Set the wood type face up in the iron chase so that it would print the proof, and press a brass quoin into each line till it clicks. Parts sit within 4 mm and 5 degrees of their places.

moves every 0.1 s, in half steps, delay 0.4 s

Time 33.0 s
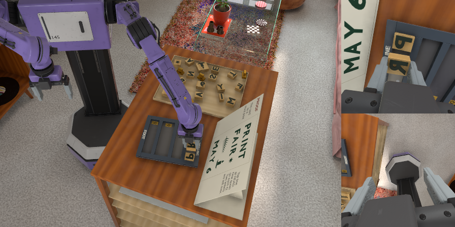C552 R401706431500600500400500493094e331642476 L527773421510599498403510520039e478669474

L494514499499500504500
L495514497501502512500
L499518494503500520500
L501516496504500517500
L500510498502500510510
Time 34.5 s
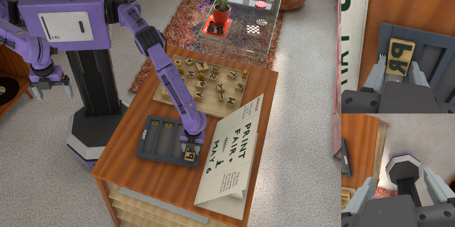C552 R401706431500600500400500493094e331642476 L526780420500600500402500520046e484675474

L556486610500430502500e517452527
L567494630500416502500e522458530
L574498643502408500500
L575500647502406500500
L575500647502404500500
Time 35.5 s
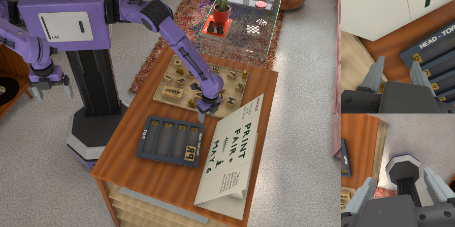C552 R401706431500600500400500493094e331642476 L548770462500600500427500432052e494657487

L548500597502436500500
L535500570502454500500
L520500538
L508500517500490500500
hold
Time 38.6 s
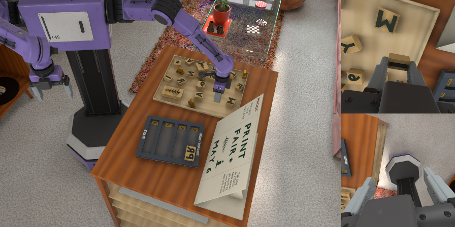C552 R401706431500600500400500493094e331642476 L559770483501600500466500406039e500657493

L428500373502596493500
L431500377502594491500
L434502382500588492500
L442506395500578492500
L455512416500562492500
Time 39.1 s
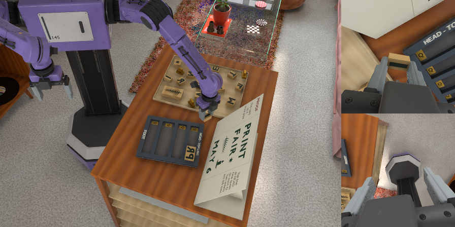C552 R401706431500600500400500493094e331642476 L543770455502600501411502454039e490657485

L466518438498546492500
L481514465499526494500
hold
hold
L500500500
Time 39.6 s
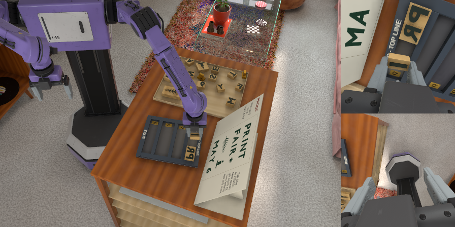C552 R401706431500600500400500493094e331642476 L530772431509600499402509515039e481662477

hold
L500502500
L500512500e496512493
L500524500
L498528500
L496524499
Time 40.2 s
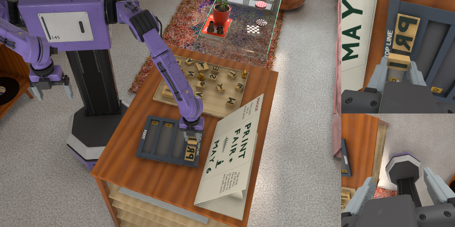C552 R401706431500600500400500493094e331642476 L528773429510599498403511520039e480663477

L494516499499500502500
L494514499499500504500
L498516499503500512500
L501518494505500519500
L501516494504500517500
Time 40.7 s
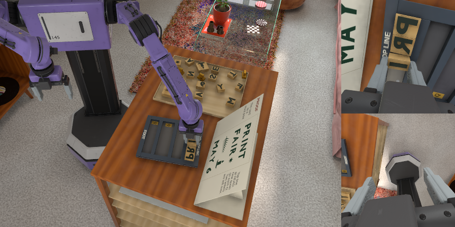C552 R401706431500600500400500493094e331642476 L528778429510599498403510520039e480667475

L499510496502500510510
L500502500500500502507
hold
hold
L502496500
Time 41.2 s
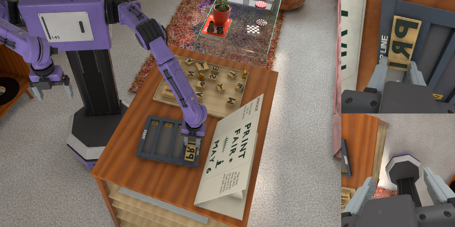C552 R401706431500600500400500493094e331642476 L528782428500600500402500520041e486672476

L502480501
L501458504
L499446515
L499448531500500500506
L500462558
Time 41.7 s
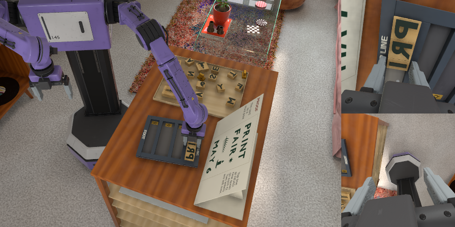C552 R401706431500600500400500493094e331642476 L528781428500600500402500520046e486671476

L502474584
L503486615
L502494637e516432550
L501498650e522438556
L501500656e527444561
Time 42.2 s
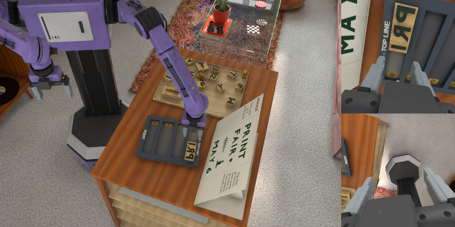C552 R401706431500600500400500493094e331642476 L528771435500600500402501520052e485662479

L503500656e533450568
L503502656e536458573
L502502654e537464577
L500500654e538468581
L502500654e537472586
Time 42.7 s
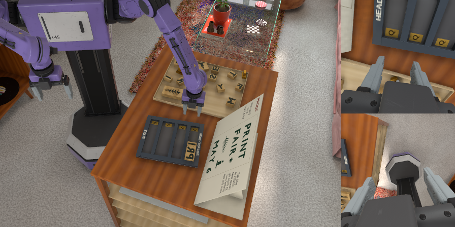C552 R401706431500600500400500493094e331642476 L529770469500600500402501520052e491645494

L503500656e537478592
L503502656e533484595
L502500654e528488598
L502500646e523492593
L503500631e516496574
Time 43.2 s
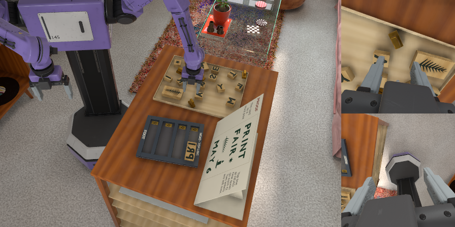C552 R401706431500600500400500493094e331642476 L530770503500600499402500520052e500638513

L503500604e508500543
L502500576e504502517
L502500543e502502501
Le501502496
hold
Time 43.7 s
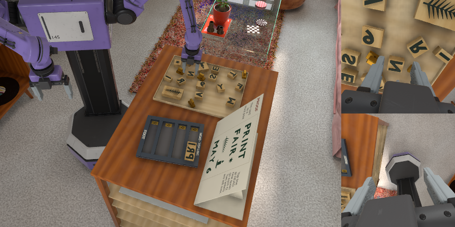C552 R401706431500600500400500493094e331642476 L530770533500600499402500520052e505636532

hold
L502498501
L502502500
L506514492500502500500e513512493
L509528487500504500500e523526486
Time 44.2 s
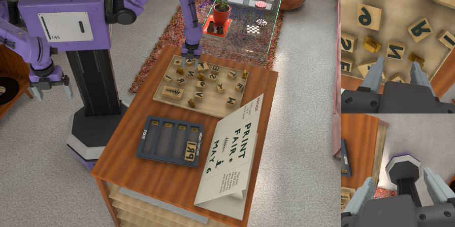C552 R401706431500600500400500493094e331642476 L531771538500600500402500520052e505636533

L509542487e533534492
L506548492e535540502
L501548498e533538510
L500542500e530536511
L498530500e521526509
L500518500e512516505
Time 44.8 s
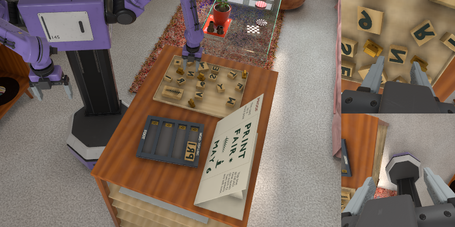C552 R401706431500600500400500493094e331642476 L532775537500600500402500522052e508639531

Le505508503
L500504500500500500460
L500500500500500500460
L500500500500500500461
hold
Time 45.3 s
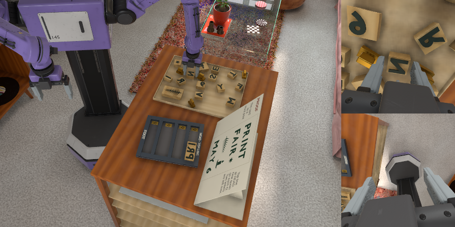C552 R401706431500600500400500493094e331642476 L532783536500600500402500522052e514646533

L500496500
L500472500
L500446498
L499434486
L497442470
L498460441
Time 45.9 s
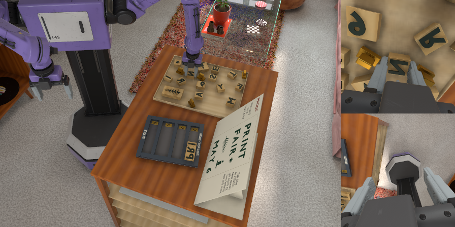C552 R401706431500600500400500493094e331642476 L532782536500600500402500522039e513645532

L499474412e464486428
L497486379e463498408
L496494355e459508397
L495498343e454516396
L493500337e449524399
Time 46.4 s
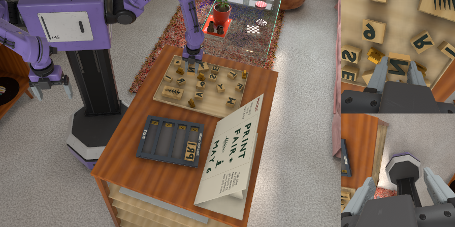C552 R401706431500600500400500493094e331642476 L532771527500600500402500522039e504637523

L493500337e446528406
L493500337498498499500e446534412
L495500336497498497500e446538421
L497500336497498495500e445542427
L497498336496500493500e446548431
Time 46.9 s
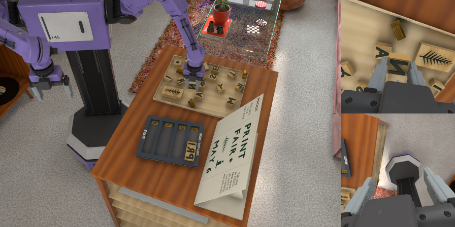C552 R401706431500600500400500493094e331642476 L531770494500600501402500522039e493641500

L498498338496500493500e450554436
L498502346496500491500
L499506360496500491500
L500512389496500491500
L503514419496500491500
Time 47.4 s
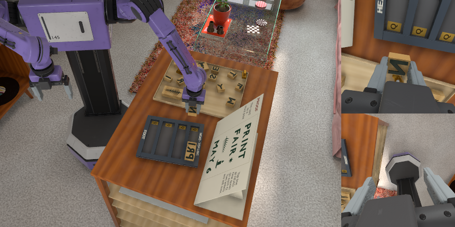C552 R401706431500600500400500493094e331642476 L530770458504600500402504521039e480651483

L504510456
hold
L503498495
L502498500
hold
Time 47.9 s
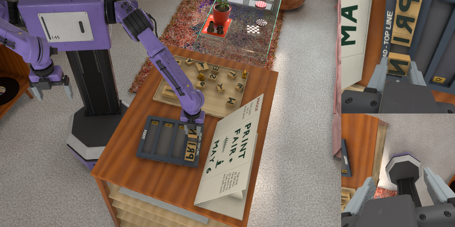C552 R401706431500600500400500493094e331642476 L529773435510600499403510520039e475662475

hold
hold
L502498501
hold
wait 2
L500512498
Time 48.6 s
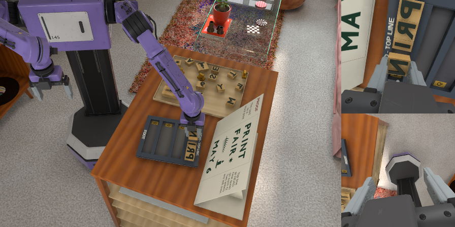C552 R401706431500600500400500493094e331642476 L530773435510599498403510520039e475663475

L500526498
L498530499
L496526499
L494518499500500502500
L494514501501500504500
L497516497503500512500
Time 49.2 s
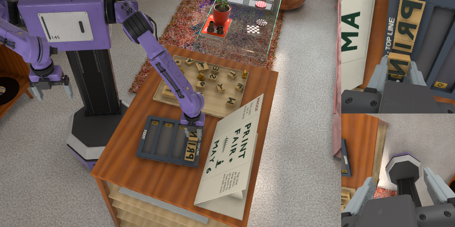C552 R401706431500600500400500493094e331642476 L530776435510599498403510520039e476665474

L501518494503500520500
L501516494
L501510498500500510510
L501502498500500502507
hold
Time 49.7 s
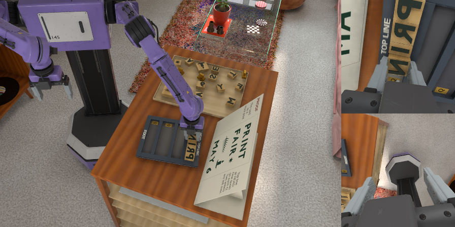C552 R401706431500600500400500493094e331642476 L529780434506600499402506521039e479669474

hold
L500496502
L500478502
L501458504e489470505
L506446515500492500500e488460509
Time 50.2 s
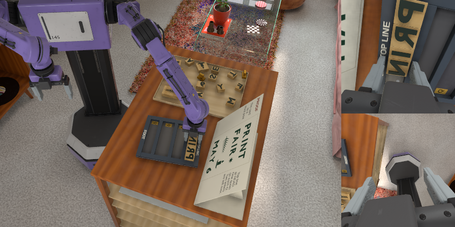C552 R401706431500600500400500493094e331642476 L529782434500600500402500521049e482671475

L513448530500480500506
L530460556500460500500
L544472580500442500500
L562486611500422500500
L571494631500406500500e535478526
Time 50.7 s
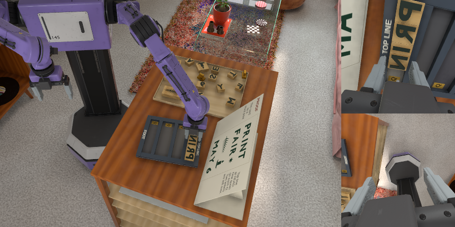C552 R401706431500600500400500493094e331642476 L530776435500600500402500520046e481666475

L578498644500398502500e544486528
L579500648500396500500e549492531
L579500648500396500500e554498534
L579500648500394500500e556504536
L579500648500394500500e561512539
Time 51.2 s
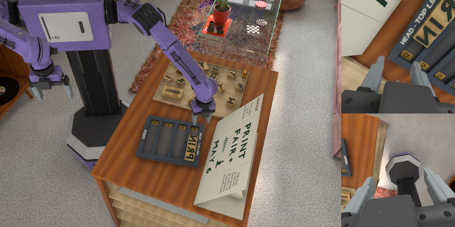C552 R401706431500600500400500493094e331642476 L542770456500600500406500465052e486658482

L579500649500394500500e564518542
L579500648502396500500
L579500648502396500500
L581500647500396500500
L579500648500396500500
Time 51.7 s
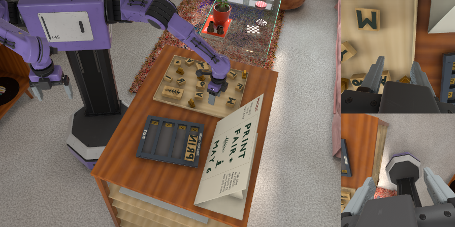C552 R401706431500600500400500493094e331642476 L558770486500600499454499411052e497658488

L575500638500402500500
L567500624502412500500e552544563
L553500598501430498500e539538550
L538498571501450498500e525528537
L520498538500472498500e515518521
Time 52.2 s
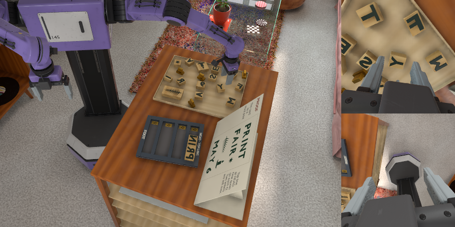C552 R401706431500600500400500493094e331642476 L578770521499600499540500408052e515666504

L508498517e506508509
Le500500502
hold
hold
L501514487500504500500
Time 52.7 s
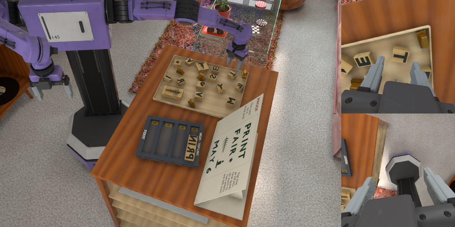C552 R401706431500600500400500493094e331642476 L587770539500600500574500433052e520672512

L501530479500506500500
L502544481500506500500
L500550490
L499548496
L500542500
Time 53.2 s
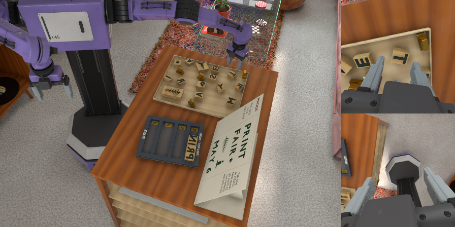C552 R401706431500600500400500493094e331642476 L587771538500600500574500433052e521672512

L500530500
L500518500
hold
L500502500500500500460
L500500500500500500460
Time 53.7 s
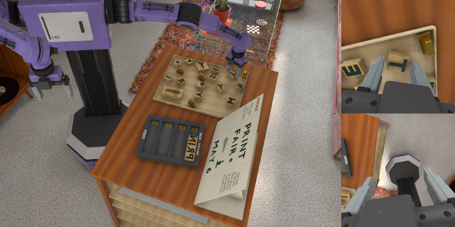C552 R401706431500600500400500493094e331642476 L588782536500600500573500431052e523679514

L500500500500500500461
hold
L500496500
L500472500
L498446499
L491434488500498500500
L484440475500496500500
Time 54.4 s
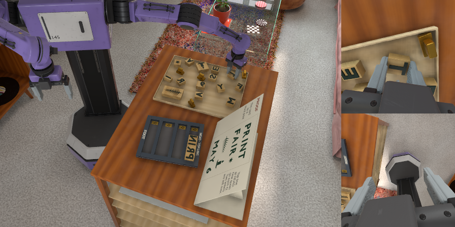C552 R401706431500600500400500493094e331642476 L588783536500600500573500431039e523679515

L470458452500492500500e468464452
L456474430500488500500
L441488403500484502500
L430494383500480502500
L424498372500478502500
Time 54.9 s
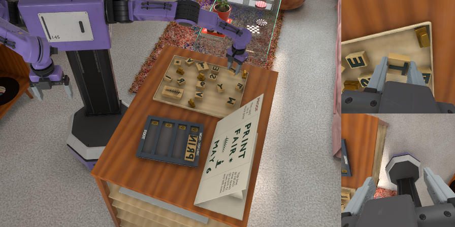C552 R401706431500600500400500493094e331642476 L586773534500600500574499433039e519671509

L419498371500478500500e424478424
L419500371500478500500e421484429
L419500371500478500500e420488435
L421500371500478502500e422494443
L421500371499478502500e422496449
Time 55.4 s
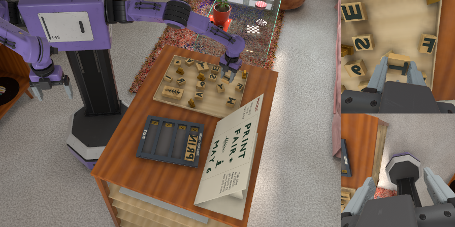C552 R401706431500600500400500493094e331642476 L574770513500600500581500442039e508665496

L421500371498478499500
L421500371497478495500
L423498370496478493500
L425498370496480493500e415512465
L430502379496480493500
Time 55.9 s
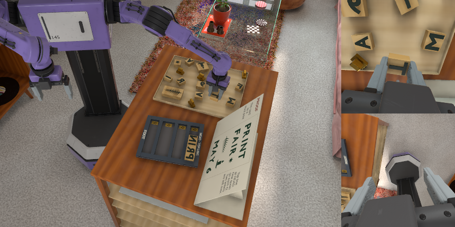C552 R401706431500600500400500493094e331642476 L556770485500600500590500457039e491662482

L434508390498482492500
L450514413498486492500
L465518439498490492500
L479514466
hold
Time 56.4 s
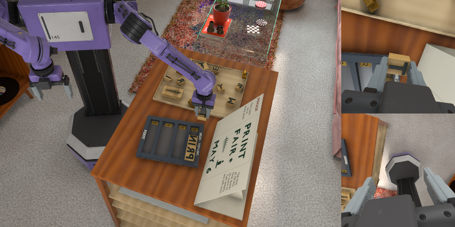C552 R401706431500600500400500493094e331642476 L538770454506600498596494474039e469665473

L497502497
hold
hold
L502512500
L502524500
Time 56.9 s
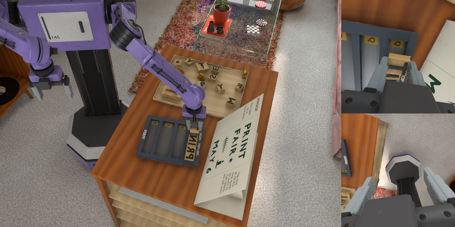C552 R401706431500600500400500493094e331642476 L531773443510599498597490480039e464668471

L500530500
L496524501
L494516501
L494514501499500504500
L497516497501500514500
L501518494503500520500
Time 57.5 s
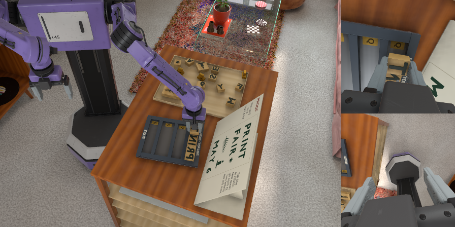C552 R401706431500600500400500493094e331642476 L532777443510599498597490479039e465671470

L502516493504500516500
L501510496502500508510
L500502498500500502507
Le498504499
hold
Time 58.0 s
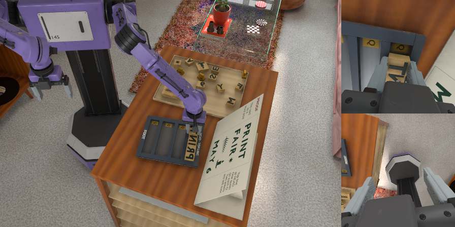C552 R401706431500600500400500493094e331642476 L531781443502600499598498480039e471674471

L502496500
L502478501
L503458503
L507446513500508500500
L516448525500516500506
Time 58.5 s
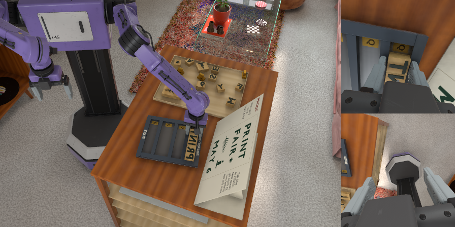C552 R401706431500600500400500493094e331642476 L531782442500600500598500479046e471675470

L536460545500534500500e517472512
L555474565500550500500
L575488589500568500500
L588496606500580500500
L594500617500588500500
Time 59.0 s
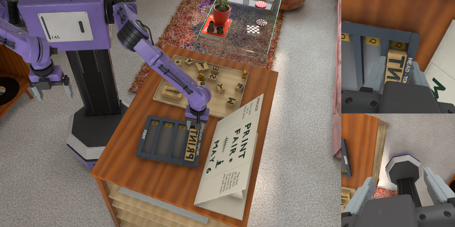C552 R401706431500600500400500493094e331642476 L533773445500600500596499473052e471667472

L597500620502590500500e587496545
L597498620502592500500e586502549
L597498619502592500500e585506555
L597500619500592500500e588508565
L599500620500590500500e587514571
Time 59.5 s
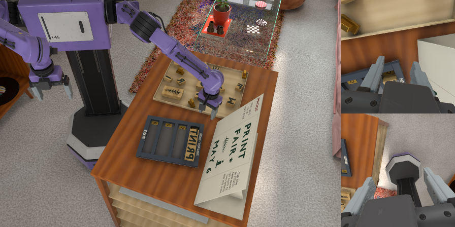C552 R401706431500600500400500493094e331642476 L551770466500600499568499426052e488663480

L599500620500590500500
L597500619500590498500
L589500612500586498500
L580500600500578498500
L564500579501560498500
